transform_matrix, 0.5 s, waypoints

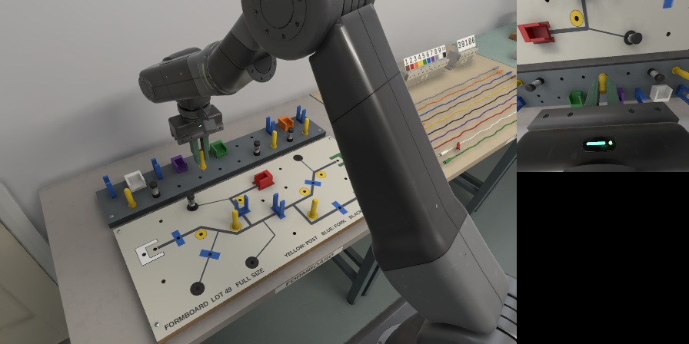R 664 90 82, 0 0 -100, 0 100 0, 12. Base. Camera 100 306 591, 60 -41 -69, -55 -83 2
matrix: -1.000 0.004 0.003 0.664 0.004 1.000 0.000 0.090 -0.003 0.000 -1.000 0.082; gripper: 0.012
base: 0.000 0.000 0.000

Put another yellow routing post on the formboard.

matrix: -1.000 0.004 -0.001 0.565 0.004 1.000 0.000 0.052 0.001 0.000 -1.000 0.079; gripper: 0.000
